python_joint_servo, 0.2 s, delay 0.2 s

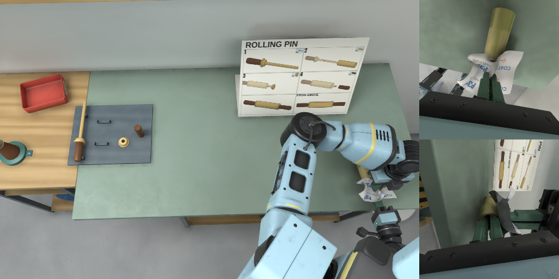R joints 13 -1 -32 96 33 -20 41, 454 76 42, 71 68 -19, -4 31 95, 7. L joints 89 26 -91 89 86 -78 -74, 459 81 74, -13 -14 -98, 69 -73 1, 3. Torso joints 490. Base. Camera -76 362 1097, 29 23 -93, 63 -78 0
right.servo_j([0.224, -0.020, -0.562, 1.683, 0.572, -0.355, 0.708])
right.gripper.move(0.007)
left.servo_j([1.547, 0.452, -1.588, 1.558, 1.503, -1.367, -1.291])
left.gripper.move(0.003)
torso.move(0.490)
base.move(0.000, 0.000, 0.000)

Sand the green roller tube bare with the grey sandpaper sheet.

right.servo_j([0.225, -0.032, -0.550, 1.679, 0.597, -0.364, 0.731])
right.gripper.move(0.022)
left.servo_j([1.524, 0.457, -1.558, 1.300, 1.545, -1.376, -1.561])
left.gripper.move(0.006)
